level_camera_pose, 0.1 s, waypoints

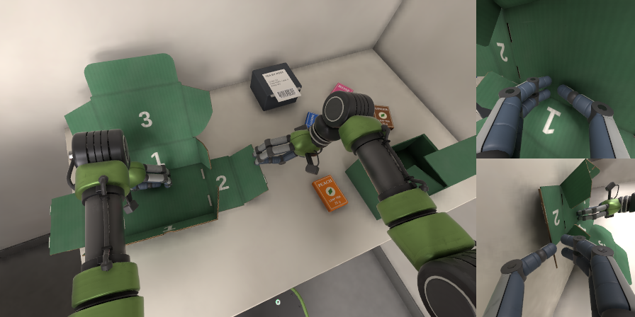R 98 573 305, -84 53 -13, -53 -85 -9, 6, tips 0 -7 142, 12 16 147, -12 16 147. L -160 615 253, 47 85 24, -84 51 -17, 9, tips 0 11 143, 12 -15 147, -12 -15 147. Base. Camera 636, 6 88 47, 100 -6 0
R525643326416553487447415491006t500500500i500500500m500500500 L460654313547585524416551483009t500500500i500500500m500500500 B500500500

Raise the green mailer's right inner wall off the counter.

R524644326416553487448415491013t500492504 L461658312547585522416551482045t500537507 B500500499
